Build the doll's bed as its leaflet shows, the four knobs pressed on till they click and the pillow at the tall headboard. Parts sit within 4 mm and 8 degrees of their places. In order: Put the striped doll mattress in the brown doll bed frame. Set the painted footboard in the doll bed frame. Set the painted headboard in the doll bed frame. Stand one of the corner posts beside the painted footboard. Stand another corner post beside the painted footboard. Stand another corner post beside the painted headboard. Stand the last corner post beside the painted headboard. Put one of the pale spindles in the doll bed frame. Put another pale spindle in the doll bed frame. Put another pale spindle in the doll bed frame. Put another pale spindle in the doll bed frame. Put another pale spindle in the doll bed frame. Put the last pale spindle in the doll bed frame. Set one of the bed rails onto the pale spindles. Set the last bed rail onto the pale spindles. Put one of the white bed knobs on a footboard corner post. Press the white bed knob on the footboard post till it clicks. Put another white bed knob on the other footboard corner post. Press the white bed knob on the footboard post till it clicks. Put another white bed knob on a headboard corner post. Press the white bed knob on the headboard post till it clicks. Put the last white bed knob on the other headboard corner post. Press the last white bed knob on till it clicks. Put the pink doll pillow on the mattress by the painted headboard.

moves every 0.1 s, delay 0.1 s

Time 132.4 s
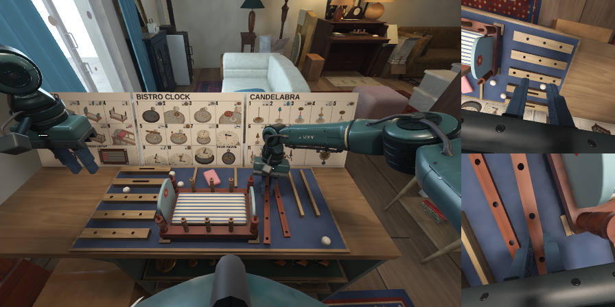C542 R527633345497597475401500512017e572547307 L413580320500600500400500501027e367530261 E500541

R499445500500501500500e509468496
R497448499500503500500
R492459499499509500500
R486471499499515500500
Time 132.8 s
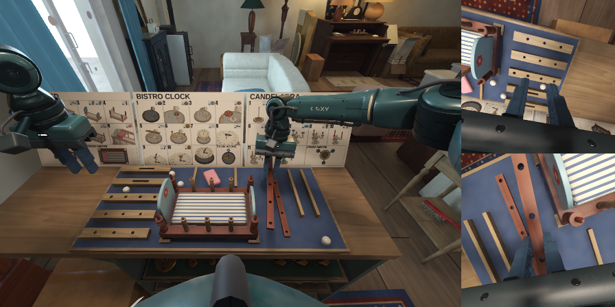C542 R526610345496597475401500514017e576534306 L413579320500600500400500501027e367530261 E500541

R483483499500518500500
R482490499500519500500
R482494498500519500500
R482496499500518500500
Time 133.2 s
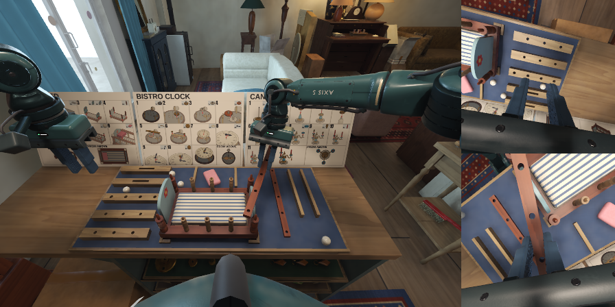C542 R520601344490597477408500539017e576529305 L413579320500600500400500501027e367530261 E500541

R483497499500518501500
R483497499500518501500
R483497499500519500500e495492500
R483497499500519500500
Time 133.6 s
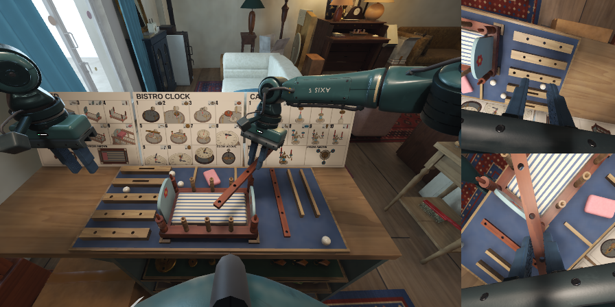C542 R512600344484597480422499563017e574528305 L413579320500600500400500501027e367530261 E500541

R483497499500518500500
R483497499500518500500
R483497500500518500500
R483497500500519500500
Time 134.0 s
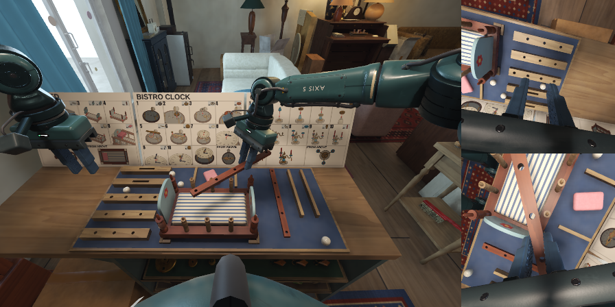C542 R504599343479597486446500584017e571524305 L413580320500600500400500501027e367530261 E500541

R484497499500519500500
R484497499500518500500
R484498499500518500500
R483499500500519501500e488489499
